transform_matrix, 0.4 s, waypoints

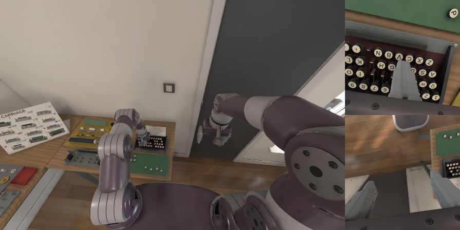R 321 -139 442, 0 0 -100, 0 100 0, 94. L 494 267 53, -1 0 -100, 0 100 0, 0. Base. Camera 21 7 928, 67 6 -74, 9 -100 0
right matrix: -1.000 0.000 -0.002 0.321 0.000 1.000 -0.001 -0.139 0.002 -0.001 -1.000 0.442; gripper: 0.094
left matrix: -1.000 -0.002 -0.005 0.494 -0.002 1.000 -0.004 0.267 0.005 -0.004 -1.000 0.053; gripper: 0.000
base: 0.000 0.000 0.000

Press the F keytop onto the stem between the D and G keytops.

right matrix: -1.000 0.000 -0.002 0.321 0.000 1.000 0.000 -0.139 0.002 0.000 -1.000 0.442
left matrix: -1.000 -0.002 -0.005 0.494 -0.002 1.000 -0.004 0.267 0.005 -0.004 -1.000 0.039
